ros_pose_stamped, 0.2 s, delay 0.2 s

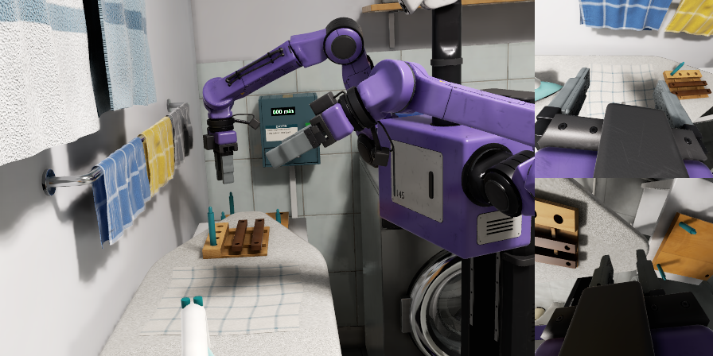R 451 -381 254, 0 0 -100, 5 -100 0, 36. L 500 191 420, 72 -51 -47, -57 -82 0, 94. Base. Camera 852 1120 612, -32 -92 -23, -94 34 -7
right_pose: {position: {x: 0.4512, y: -0.3807, z: 0.2542}, orientation: {x: 1.000, y: 0.027, z: 0.001, w: 0.002}}
right_gripper: {position: 0.0360}
left_pose: {position: {x: 0.5003, y: 0.1905, z: 0.4198}, orientation: {x: 0.817, y: -0.258, z: 0.492, w: 0.156}}
left_gripper: {position: 0.0940}
base: {forward: 0.0000, left: 0.0000, turn_left: 0.000}

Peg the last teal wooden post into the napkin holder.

right_pose: {position: {x: 0.4906, y: -0.2881, z: 0.2685}, orientation: {x: 0.996, y: 0.091, z: 0.001, w: -0.003}}
left_pose: {position: {x: 0.5000, y: 0.1903, z: 0.4199}, orientation: {x: 0.816, y: -0.258, z: 0.493, w: 0.156}}
